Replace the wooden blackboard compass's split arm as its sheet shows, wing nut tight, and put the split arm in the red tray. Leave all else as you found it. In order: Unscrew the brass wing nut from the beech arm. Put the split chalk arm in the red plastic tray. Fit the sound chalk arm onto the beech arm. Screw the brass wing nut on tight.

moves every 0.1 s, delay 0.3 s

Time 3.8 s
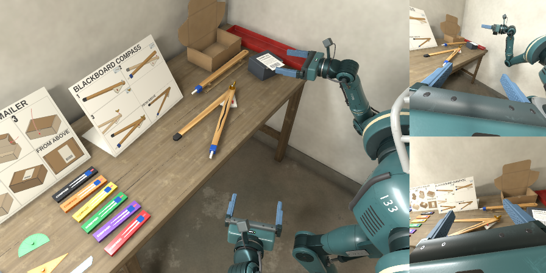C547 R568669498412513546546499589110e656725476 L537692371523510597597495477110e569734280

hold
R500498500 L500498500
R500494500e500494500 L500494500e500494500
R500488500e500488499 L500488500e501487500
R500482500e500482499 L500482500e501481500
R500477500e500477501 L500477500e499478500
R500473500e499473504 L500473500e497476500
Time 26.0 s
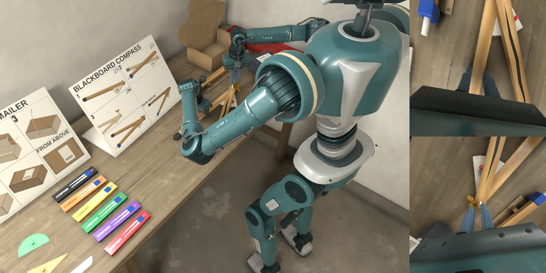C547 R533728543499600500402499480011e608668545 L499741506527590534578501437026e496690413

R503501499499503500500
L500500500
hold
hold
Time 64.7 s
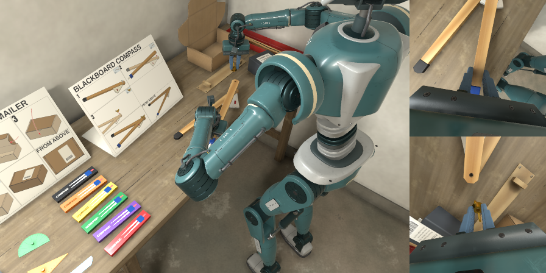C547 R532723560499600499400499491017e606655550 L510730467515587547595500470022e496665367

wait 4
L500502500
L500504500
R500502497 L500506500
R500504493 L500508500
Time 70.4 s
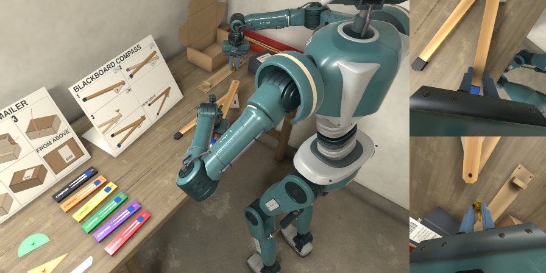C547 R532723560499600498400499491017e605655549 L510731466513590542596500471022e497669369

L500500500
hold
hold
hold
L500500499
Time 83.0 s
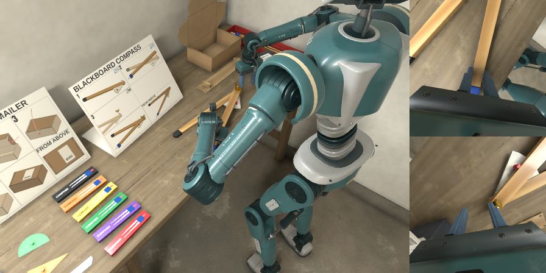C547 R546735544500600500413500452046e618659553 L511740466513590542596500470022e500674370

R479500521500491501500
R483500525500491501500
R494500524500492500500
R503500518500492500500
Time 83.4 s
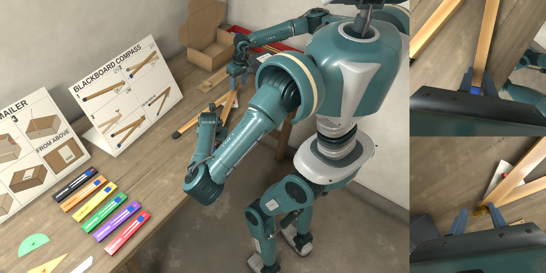C547 R536735543500600498421499439048e609660549 L510740467512590543596501472022e500674370

R505500500
R502501481501499500460
R500502476501500500460
R499502483500500500460
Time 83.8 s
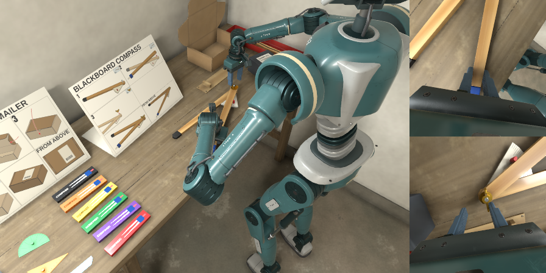C547 R533735551500600498429498430048e605659548 L510740467512590543596501472022e501674370

R500501492500500500465
hold
R500500500
hold
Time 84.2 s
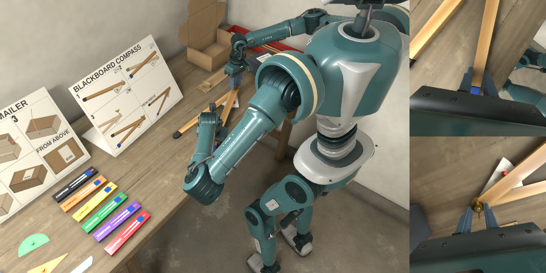C547 R534736543500600498429498430022e606660548 L511740467512590543596501471022e500674370

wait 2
R499500500500512500500
R499500500500526500500
R499500500500539499500
R499500500500547499500
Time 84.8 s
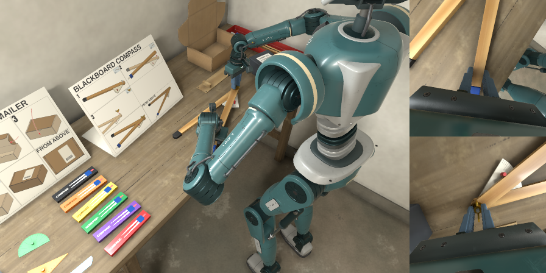C547 R534736542500600499428499431017e606660548 L511740467512590543596501471022e500674370

R499500500500550499500
R500500500500552499500
R500500500500552499500
R499500500500552499500
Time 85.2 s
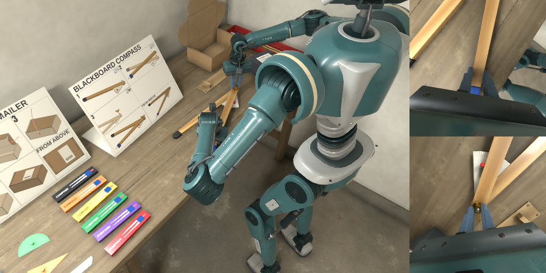C547 R534736542500600498401499485017e606661547 L511740467512590543596501471022e500674370

R499500500500552499500e501508497
R499500500500551499500
R500500500500552499500
R500501500501552499500
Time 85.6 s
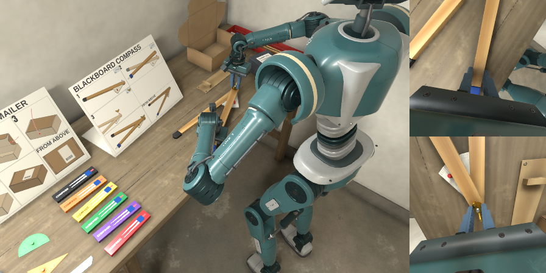C547 R533736542500600498418501558017e606663547 L511740467512590543596501471022e500674370

R500501500500552499500
R500501500500552499500
R500501500500553499500
R500501500500552499500
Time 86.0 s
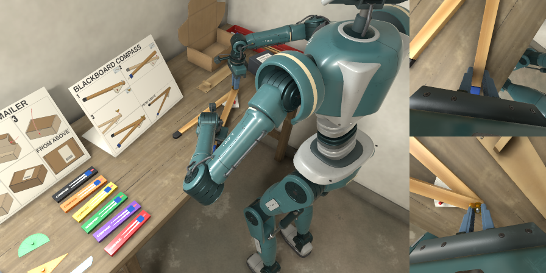C547 R533736543500600499481501598016e607666546 L511740467512590543596501471022e500674370

R499501500500552499500
R500501500500552499500
R500501500500554499500
R500501500499553499500
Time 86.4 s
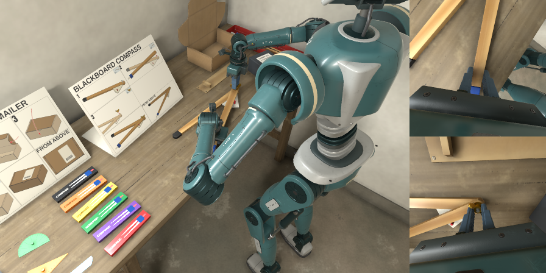C547 R533736543499600499546502589017e608668545 L511740467512590543596501471022e500674370

R500501500499548499500
R500501500499542499500e500509494
R500501500499529499500
R500501500499518499500
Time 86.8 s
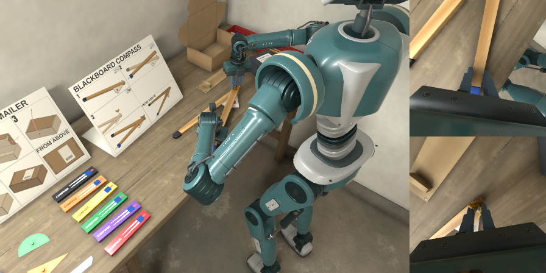C547 R534736543499600499597501525017e609671544 L511740467512590543596501471022e500674370

R500501500499513499500
R500501500500512500500
R500501500500512500500
R499501501499511500500
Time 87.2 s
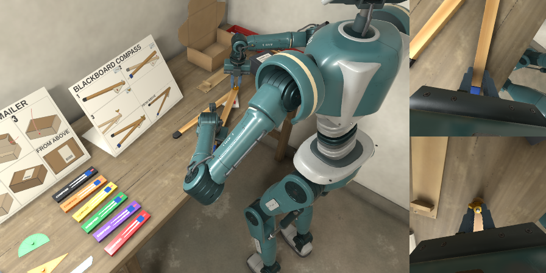C547 R534736543499600499600500490018e609674542 L511740467512590543596501471022e501674370

R499501501499510500500
R499501501500510500500
R499501501500509500500
R499501501500509500500
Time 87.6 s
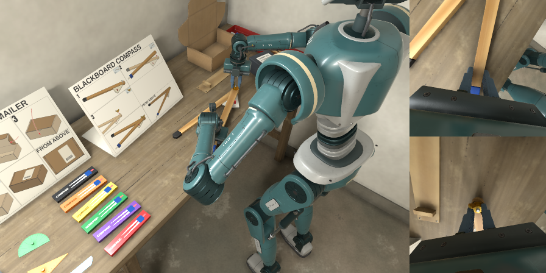C547 R534736543500600498598500478018e609674542 L511740467512590543596501471022e500674370

R499501501500509500500
R499501501500509500500
R499501500500513500500
R499501500500517500500
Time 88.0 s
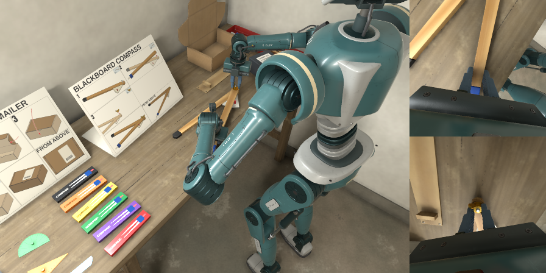C547 R534736543500600499595500470018e609675541 L511740467512590543596501471022e500674370

R499501500500515500500
R499501500500511500500
R499501500500510500500
R499501500499510500500
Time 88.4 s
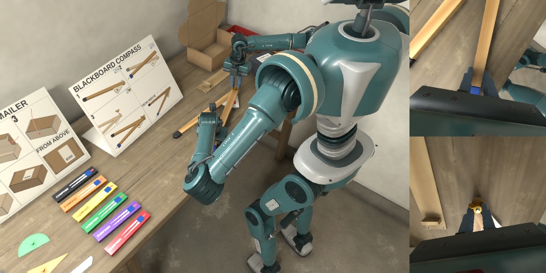C547 R534736543500600499590500456018e609675541 L511740467512590543596501471022e500674370

R499501500499510500500
R499501500500510500500
R499501500500511500500
R499501501500511500500
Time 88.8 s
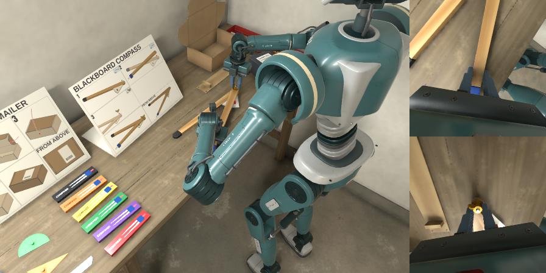C547 R534736543500600499587499450021e609676541 L511740467512590543596501471022e500674370

R500500500500500500500 L500500500500500500500
hold
R499500500500500500500
hold
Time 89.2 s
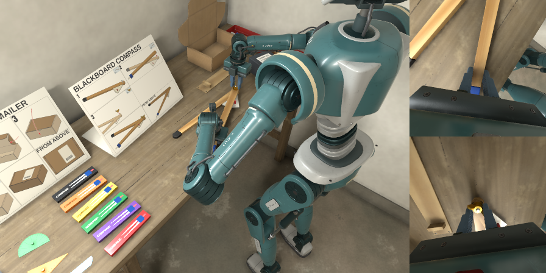C547 R534736543500600498583499444024e609676540 L511740467512590543596501471022e500674370

hold
R499500500500502500528
hold
hold
hold
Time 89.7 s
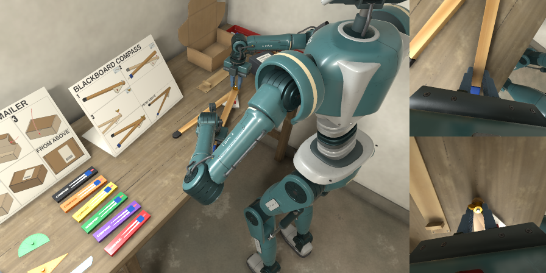C547 R534736543500600499585499447022e609676541 L510740467512590543596501471022e500674370

hold
hold
L499500500500500500522
R500497500
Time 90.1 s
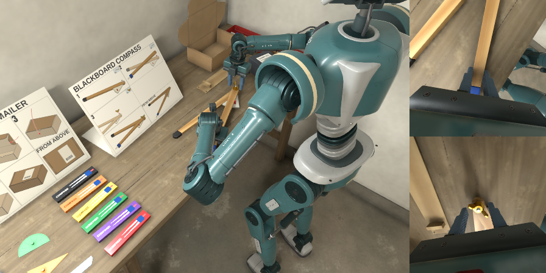C547 R534736543500600499584499446050e609676541 L511740467512590543596501471022e501674370

R500493500
R500484500 L500498499
R501476500 L499495498
R502473500501500502500 L499490495
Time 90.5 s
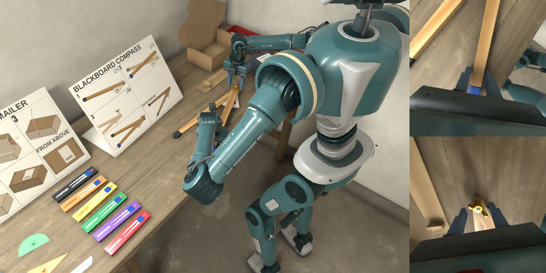C547 R534735543500600498584499446050e609676541 L510740467512590543596501471036e500674370

R503473498502500504500 L498484494
R505477497504500506500 L498477493
R507483496505501508500 L498471494
R510487495506501511500 L499472496
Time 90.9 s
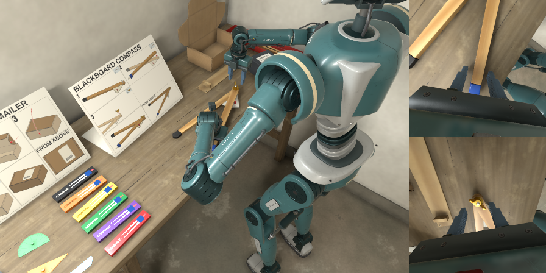C547 R534726543499600499584501446050e610673543 L510738466512590543596501471044e499672369

R511487494507500513500 L499476497
R510488494507500511500 L500484498
R508488495506500509500 L500490499
R505491496504500506500
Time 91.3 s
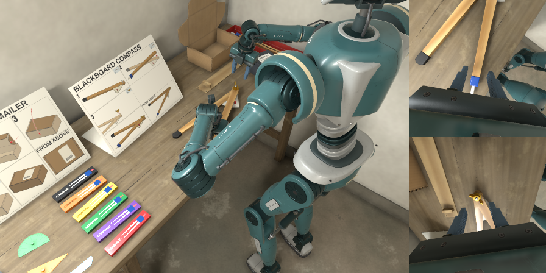C547 R537717541486599507583515446050e619673547 L509726463512590543596501471044e494660367

R503494498502500504500 L500499500
L500500500
R501499500
R500499499500500500500
